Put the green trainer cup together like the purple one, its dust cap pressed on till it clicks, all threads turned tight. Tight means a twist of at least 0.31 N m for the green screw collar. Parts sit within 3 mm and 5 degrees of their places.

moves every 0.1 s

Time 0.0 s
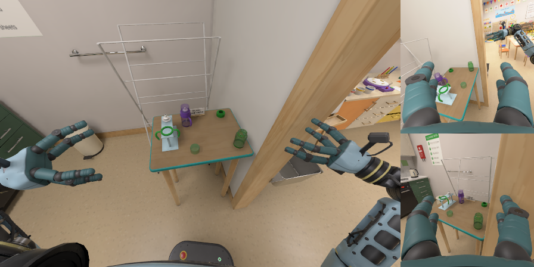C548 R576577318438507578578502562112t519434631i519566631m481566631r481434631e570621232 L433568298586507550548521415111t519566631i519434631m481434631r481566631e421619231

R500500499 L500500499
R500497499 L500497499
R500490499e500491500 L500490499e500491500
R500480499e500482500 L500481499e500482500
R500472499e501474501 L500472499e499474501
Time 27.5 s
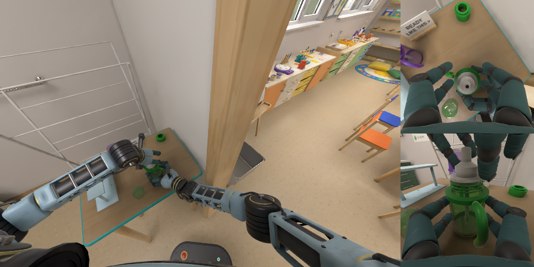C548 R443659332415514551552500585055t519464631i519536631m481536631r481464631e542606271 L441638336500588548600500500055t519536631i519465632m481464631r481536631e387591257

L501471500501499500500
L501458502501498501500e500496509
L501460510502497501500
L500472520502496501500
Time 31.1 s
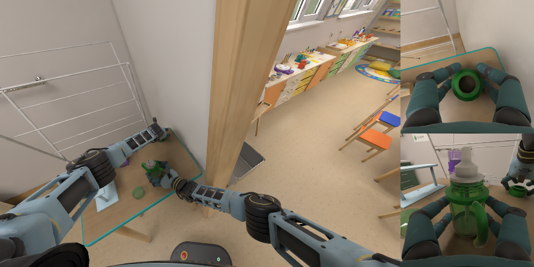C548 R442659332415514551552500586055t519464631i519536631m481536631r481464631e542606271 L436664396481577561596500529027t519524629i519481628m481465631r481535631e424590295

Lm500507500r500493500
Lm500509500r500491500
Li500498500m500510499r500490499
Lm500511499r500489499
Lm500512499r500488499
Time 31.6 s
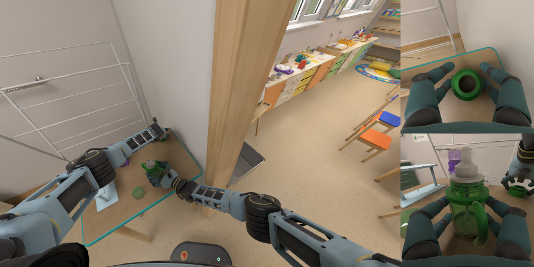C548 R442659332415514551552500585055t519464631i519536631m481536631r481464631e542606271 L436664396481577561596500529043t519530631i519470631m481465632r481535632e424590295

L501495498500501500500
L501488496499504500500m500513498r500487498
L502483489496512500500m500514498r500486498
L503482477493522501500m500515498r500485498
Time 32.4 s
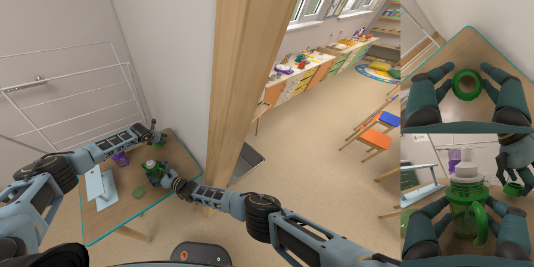C548 R443659332415514551552500586055t519464631i519536631m481536631r481464631e542606271 L439658381514583554597501474044t519530631i519470631m481465632r481534632e404585288

L508500455503551496500m500519496r500481496
L508503457506546495500m500520496r500480496
L507509465508537494500m500521495r500480495
L504515477506526495500m500522495r500479495
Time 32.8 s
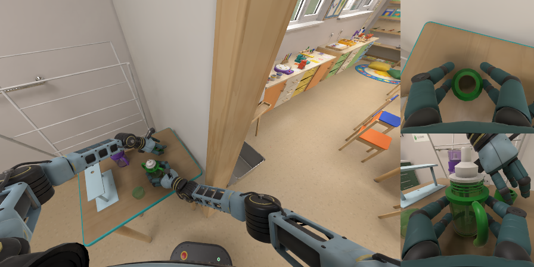C548 R443659332415514551552500586055t519464631i519536631m481536631r481464631e542606271 L441660368543579544573499431044t519530631i519470631m481466632r481534632e394583279

L502515488504515497500r500478495
L502510495502508498500m500523494r500477495
Lm500524494r500477494
L501501498501501500500r500476494
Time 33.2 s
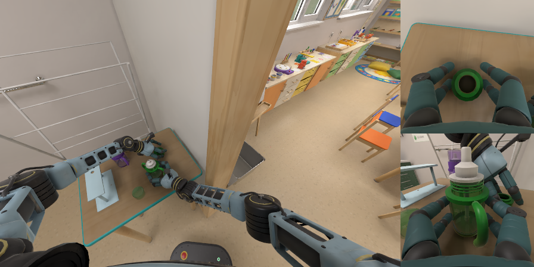C548 R443659332415514551552500585055t519464631i519536631m481536631r481464631e542606271 L442664367549577542565500424044t519530631i519470631m481466631r481534631e395586278

Lm500525494r500475494
Lm500526493r500474493
hold
Rt500514498i500476494m500476494r500524495 Lt500507500i500493500m500520495r500480495
Rt500519496i500468490m500468490r500532491 Lt500517500i500483500m500510498r500491498
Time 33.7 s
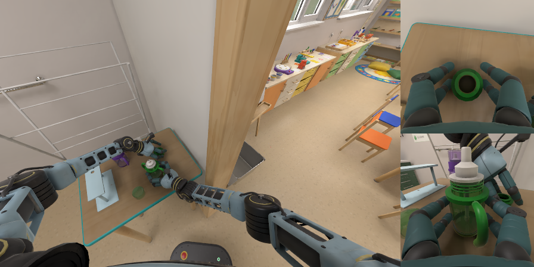C548 R443659332415514551552500585055t519464631i519536631m481536631r481464631e542606271 L442664367548577542566500425046t519531631i519469631m481466631r481534631e395586278

Rt500520496i500467489m500467490 Lm500507498r500493499
Ri500468490r500533490 Lm500505499r500495500
Lm500503500r500497500
Lm500501500r500499500
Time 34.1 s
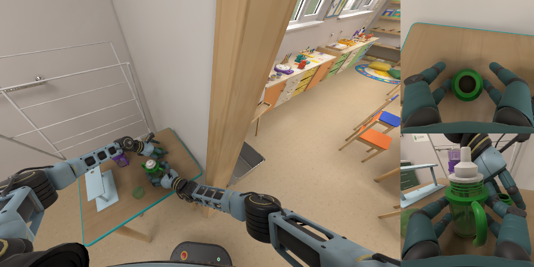C548 R443659332415514551552500586054t519464631i519535631m481535631r481464631e542606271 L442664367548577542566500425077t519547631i519454631m481464631r481536631e395586278

Lm500499500r500501500
Lm500497500r500504500
Lm500495500r500505500
Lm500493500r500507500
Lm500492500r500508500
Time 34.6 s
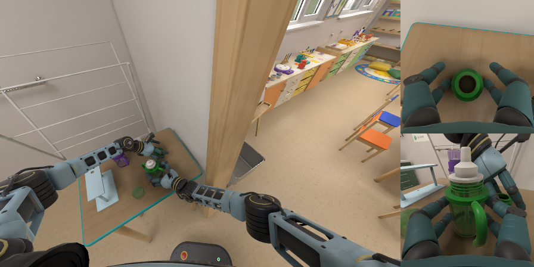C548 R443659332415514551552500585054t519464631i519535631m481535631r481464631e542606271 L442664366548577542566500425077t519547631i519453631m481459631r481541631e395586278

Lm500493500r500507500
L501497499
L501490499
L501482499499499500500
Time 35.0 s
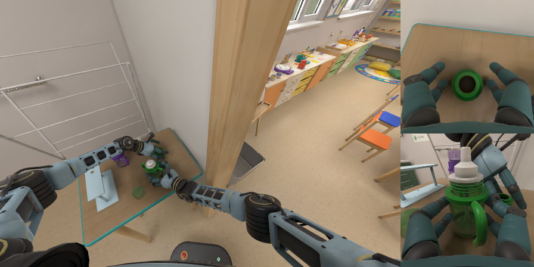C548 R443659332415514551552500585054t519464631i519535631m481535631r481464631e542606271 L442662367548576542566500425077t519547631i519453631m481454631r481546631e395586278

L501480499493492498500
L502482499486484496500
L502487499478473494500
L502490499473464492500
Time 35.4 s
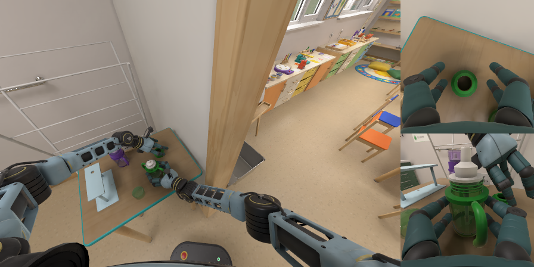C548 R443659332415514551552500585054t519464631i519535631m481535631r481464631e542606271 L442658367545580539576488436077t519547631i519453631m481453631r481547631e393582279

L502492499470457492500
L502493499469453493500
L502493499470451494500
L501494499472450496500
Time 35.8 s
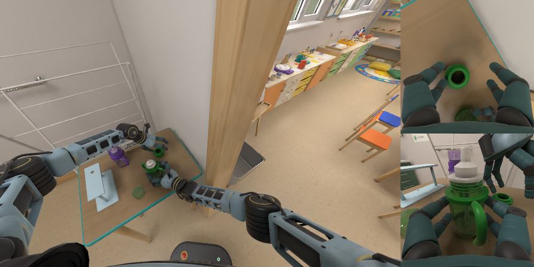C548 R443659332415514551552500585054t519464631i519535631m481535631r481464631e542606271 L442656366533590529594466497077t519547631i519453631m481453631r481547631e395579283

L501494499474449497500
L500494499475448499500
L501494499477447500500
L500494498478447501500
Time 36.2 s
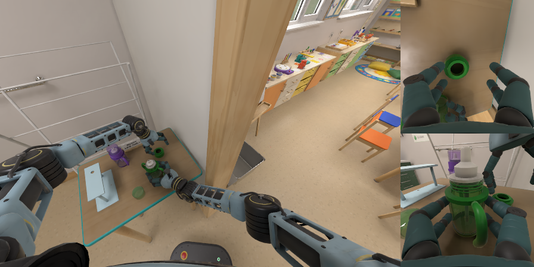C548 R443659332415514551552500585054t519464631i519535631m481535631r481464631e542606271 L441654366521596518577472558077t519547631i519453631m481453631r481547631e400578288

L500495498481446503500
L500495497482446504500
L499495497484446506500
L499495497486448507500t500496500i500505500m500505500r500495500
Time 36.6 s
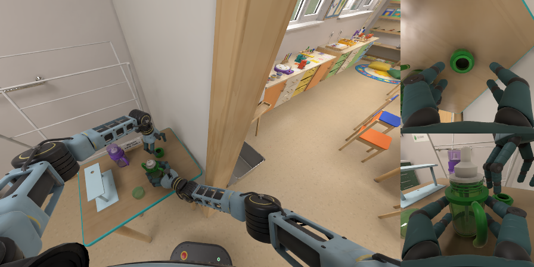C548 R443659332415514551552500585054t519464631i519535631m481535631r481464631e542606271 L440653365508599507528491596077t519547631i519453631m481453631r481547631e406577293

L499495497490456508500
L499496497493466507500t500496500m500505500
L500497497496480504500t500496500i500505500m500505500r500495500
L500498497498490502500t500498500i500503500m500503500r500497500
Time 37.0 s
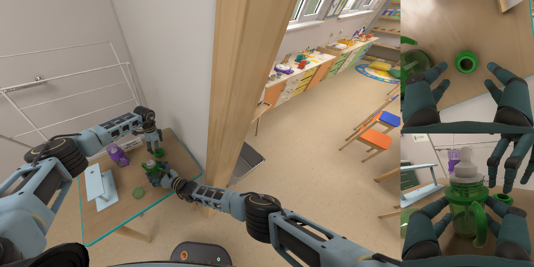C548 R443659332415514551552500585054t519464631i519535631m481535631r481464631e542606271 L440652365500600500492500600067t519542631i519459631m481459631r481541631e410577296

L500499498t500491499i500514499m500514499r500486499
Lt500496500i500507500m500507500r500493500
Lt500487498i500519497m500519497r500481497
Lt500502500i500495500m500494500r500505500
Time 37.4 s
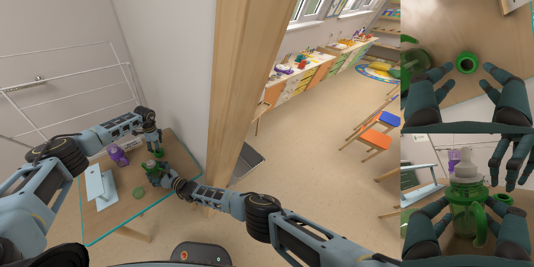C548 R443659332415514551552500586054t519464631i519535631m481535631r481464631e542606271 L440652365500600500490500600045t519533630i519471630m481472630r481528630e411577296

Lt500504500
hold
hold
Lm500498500
L501501498
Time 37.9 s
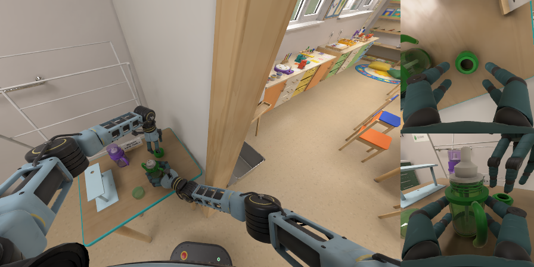C548 R443659332415514551552500585054t519464631i519535631m481535631r481464631e542606271 L440652365500600500490500600061t519539631i519462631m481461631r481538631e411577296

L500506498r500501500
L500514498
L499526499
L499533499
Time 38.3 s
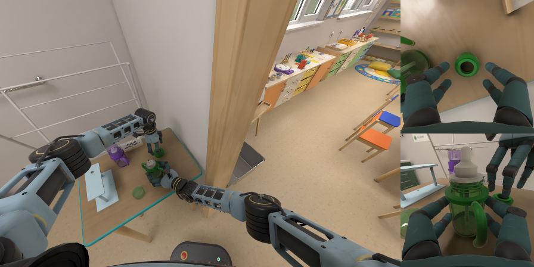C548 R443659332415514551552500585054t519464631i519535631m481535631r481464631e542606271 L439656365500600500490500600061t519539631i519461631m481461631r481539631e412578296

L500531499
L501523498t500491500i500509500m500509500r500491500
L501512499t500488500i500512500m500512500r500488500
Lt500488500i500512500m500512500r500488500
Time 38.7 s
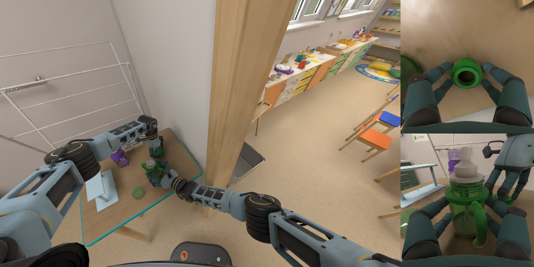C548 R443659332415514551552500585054t519464631i519535631m481535631r481464631e542606271 L439665365500600500491500600049t519532631i519467631m481467631r481533631e416582297

Lt500498500i500502500m500502500r500498500
Lt500491498i500514497m500515497r500486497
Lt500481494i500530490m500531490r500471490
Lt500472489i500541481m500542481r500460481
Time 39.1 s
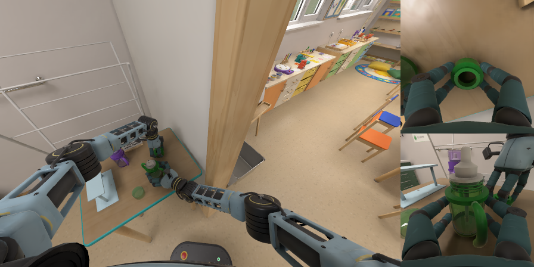C548 R443659332415514551552500586054t519464631i519535631m481535631r481464631e542606271 L439666365500600500491500600042t519529631i519471631m481470631r481529631e417582297

Lt500474490m500540482r500461482
Li500539482
Lt499476492
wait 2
L500489498
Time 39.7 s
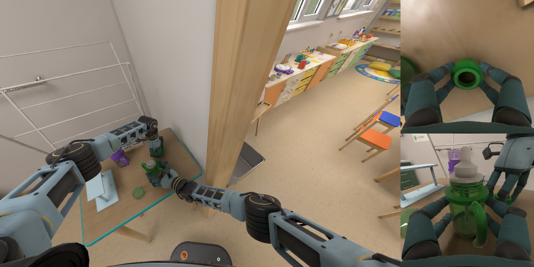C548 R443659332415514551552500586054t519464631i519535631m481535631r481464631e542606271 L439666365500600500491500600040t519527630i519471631m481471631r481528630e417582297

L500477497500498500500
L501456494500489500500
L502439487500477500500
L503429475500463500500
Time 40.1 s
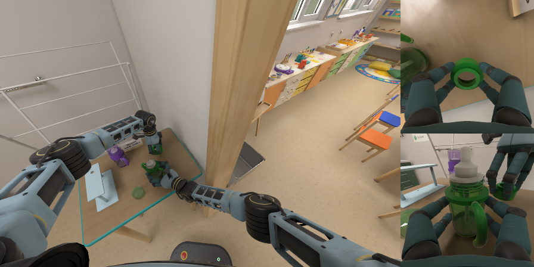C548 R443659332415514551552500586054t519464631i519535631m481535631r481464631e542606271 L439654363500600500480500598040t519527630i519471631m481471631r481528630e410578295

L503429462500453500500
L504434453499446500500
L504439449499443500500
L504443449499442500500e469478477
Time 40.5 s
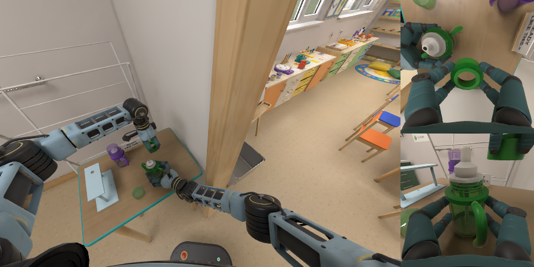C548 R443659332415514551552500586054t519464631i519535631m481535631r481464631e542606271 L440632351500600501431499572040t519527630i519471631m481471631r481528630e396570288

L504449450499444500500e474481478
L504467455498452499500
L504489463498460499500
L503520475498463499500
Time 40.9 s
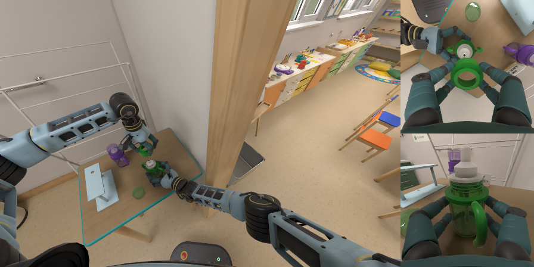C548 R443659332415514551552500586054t519464631i519535631m481535631r481464631e542606271 L441620336500600501403500523040t519527630i519471631m481471631r481528630e388566281

L502544486499464500500
L501550494499470500500
L501542497500479500500
L501525498500488500500
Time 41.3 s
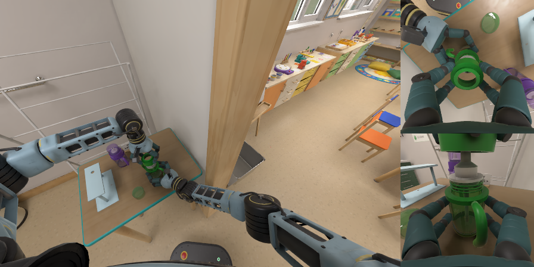C548 R443659332415514551552500586054t519464631i519535631m481535631r481464631e542606271 L441634333500600500401500487040t519527630i519471631m481471631r481528630e388570279

hold
hold
hold
hold
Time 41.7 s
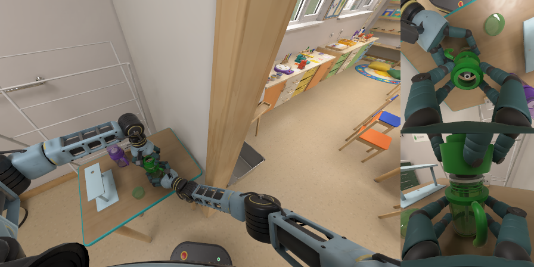C548 R443659332415514551552500585054t519464631i519535631m481535631r481464631e542606271 L441637333500600500402500483040t519527630i519471631m481471631r481528630e388571279

L501500499
L501502498
L501504498
L501505498
L501506498
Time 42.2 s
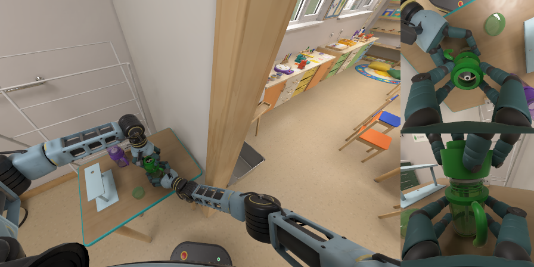C548 R443659332415514551552500586054t519464631i519535631m481535631r481464631e542606271 L441638333500600500402500483040t519527630i519471631m481471631r481528630e388572279

L501506498
L500507499
L500507499i501539481m501539481r501462483
L501507499
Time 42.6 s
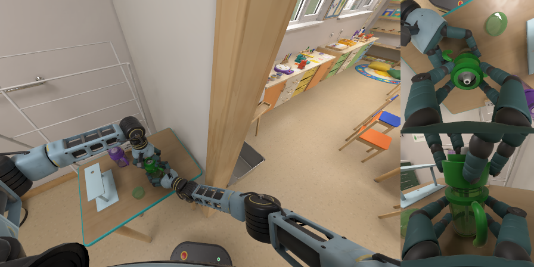C548 R443659332415514551552500585054t519464631i519535631m481535631r481464631e542606271 L441641333500600500402500483040t519527630i519471631m481471631r481528630e388572279

L501506499
L501506499
hold
Li501539482m501539482r501462483
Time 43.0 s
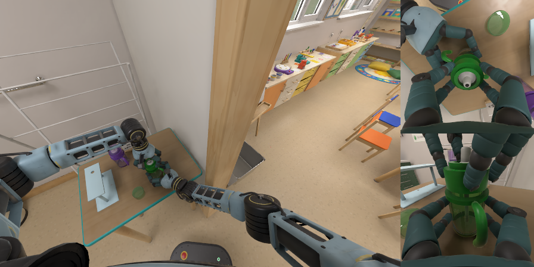C548 R443659332415514551552500585054t519464631i519535631m481535631r481464631e542606271 L441643333500600500402500483039t519528630i519472630m481472630r481528630e389573279

L500502498500500500500
hold
hold
hold
L501502498500514500500i501539482m501539482r501462483
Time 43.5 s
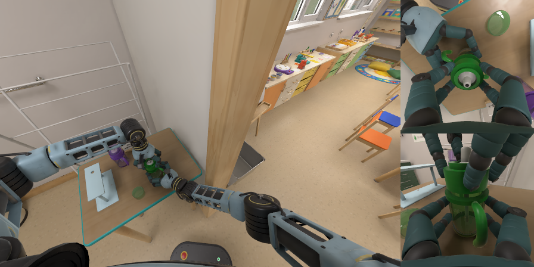C548 R443659332415514551552500585054t518464631i519535631m481535631r481464631e542606271 L441643333500600500402500483039t519528630i519472630m481472631r481528630e388573279

L501502498500529500500i501539482m501539482r501462483
L501501498500548501500i501539482m501539482r501462483
L500501498500561501500i501539482m501539482r501462483
L501501499500569501500i501539482m501539482r501462483e501495504
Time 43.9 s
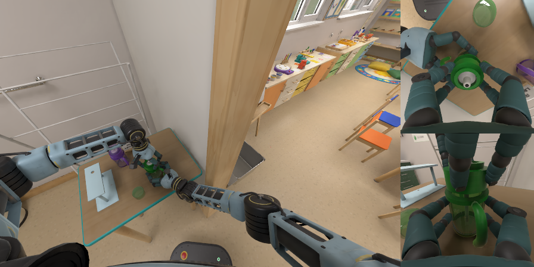C548 R443659332415514551552500585054t518464631i519535631m481535631r481464631e542606271 L441643333500600500404500526039t519528630i519472630m481472631r481528630e388573279

L501501499500572501500i501539482m501539482r501462483
L501501499500573501500i501539482m501539482r501462483
L500500498500573501500i501539482m501539482r501462483
L500500498500574500500i501539482m501539482r502462483
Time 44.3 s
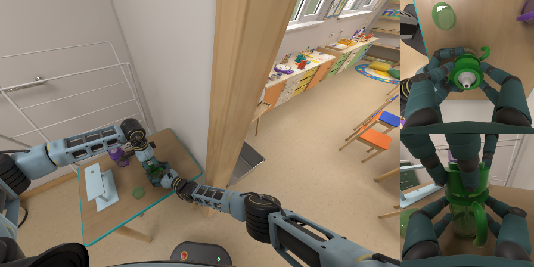C548 R443659332415514552552500585054t518464631i519535631m481535631r481464631e542606271 L441643333500600500453500588039t519528630i519472630m481472631r481528630e388571280

L500500499500574500500i502539482m502539482r502462483
L501500499500574501500t499476492i502539482m502539482r502462483
L501500499501573501500i502539482m502539482r502462483
L501500498501573501500i502539482m502539482r502462483e501495503
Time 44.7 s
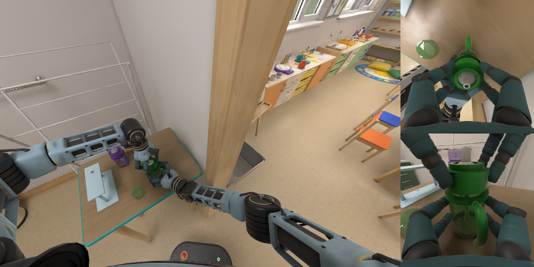C548 R443659332415514552552500585054t518464631i519535631m481535631r481464631e542606271 L441643333500600500535500594039t519528630i519472630m481472631r481528630e389570280

L501500498500573500500i502539482m502539482r502462483
L501500499500573500500i502539482m502539482r502462483
L501500499500573500500i502539482m502539482r502462483
L501500499500573500500i502539482m502539482r502462483
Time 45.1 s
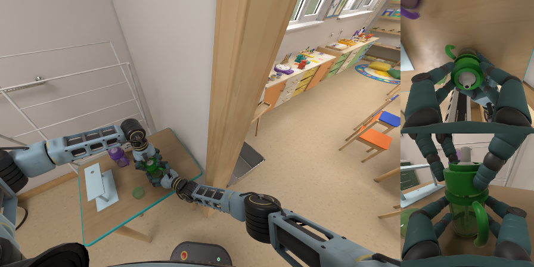C548 R443659332415514552552499585054t518464631i519535631m481535631r481464631e542606271 L441643333500600500593500537039t519528630i519472630m481472631r481528630e388569280

L501500499500573500500i502539482m502539482r502462483
L501500498500573500500i502539482m502539482r502462483
L501500498501573500500i502539482m502539482r502462483e500495502
L501500499501573500500i502539482m502539482r502462483
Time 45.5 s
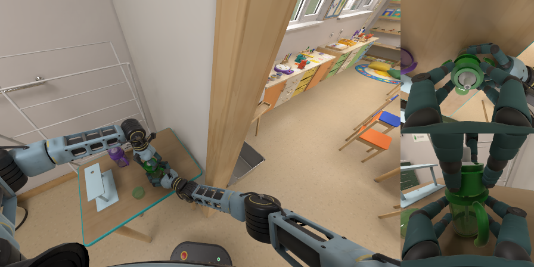C548 R443659332415514551552500585054t518464631i519535631m481535631r481464631e542606271 L441643332500600500590500456039t519528630i519472630m481472631r481528630e388568281

L501500499500573500500i502539482m502539482r502462483
L501500499500573500500i502539482m502539482r502462483
L501500499500573500500i502539482m502539482r502462483
L501500499500573500500i502539482m502539482r502462483
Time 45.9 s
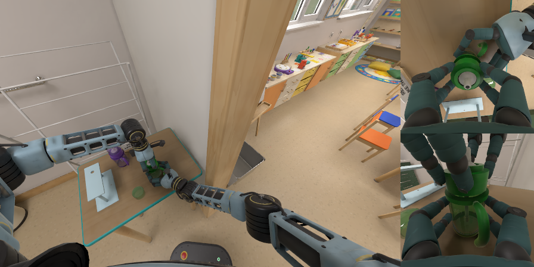C548 R443659332415514552552500585054t518464631i519535631m481535631r481464631e542606271 L441643333500600500528500404039t519528630i519472630m481472631r481528630e388566281

L501500498500571500500i502539482m502539482r502462483
L501500498500564501500i502539482m502539482r502462483
L501500498500552500500t499482495i502530488m502531488r502470489
L501500499500534500500t500494499i501511498m501511498r501489498
